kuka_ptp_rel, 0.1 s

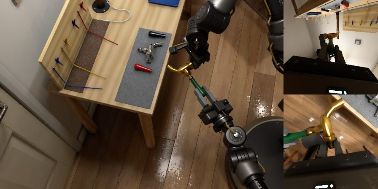R joints 1 134 -2 132 -55 31 -39, 324 -460 162, 0 3 -100, 0 -100 -3, 20. L joints 88 -12 -110 95 20 -17 -112, 368 -349 166, 0 -100 -1, 95 0 31, 24. Torso joints 548. Camera 711 6 1231, -13 -39 -91, -87 48 -8

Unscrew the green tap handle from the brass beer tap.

R: GRIP(0.0)
L: PTP_REL {A1 -2.25, A2 0.47, A3 2.85, A4 0.01, A5 -3.13, A6 0.46, A7 9.75}
L: GRIP(0.0)
